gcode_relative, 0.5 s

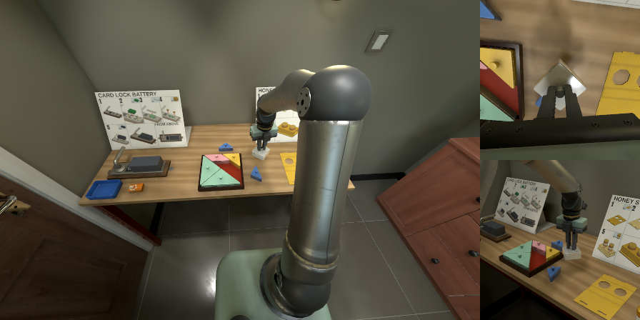R 546 12 116, 0 0 -100, 20 -98 0, 14. Camera 10 146 650, 66 -4 -75, -6 -100 0

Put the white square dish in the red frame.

G91 G1 X-37.5 Y112.2 Z-2.5 A0.2 B0.0 C-5.1 S0.0
